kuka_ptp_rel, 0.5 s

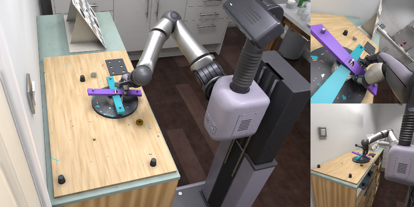R joints 149 60 31 134 -102 -102 154, 390 -289 68, 20 -8 -98, -3 -100 7, 24, tips 13 20 104, 21 57 106, 5 58 105, -8 37 47. Torso joints 719. Base. Camera 620 656 898, -28 -69 -67, -95 30 9

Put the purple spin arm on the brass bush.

PTP_REL {A1 -0.69, A2 -0.78, A3 0.76, A4 -2.53, A5 2.70, A6 0.50, A7 -2.82}
GRIP(9.6)
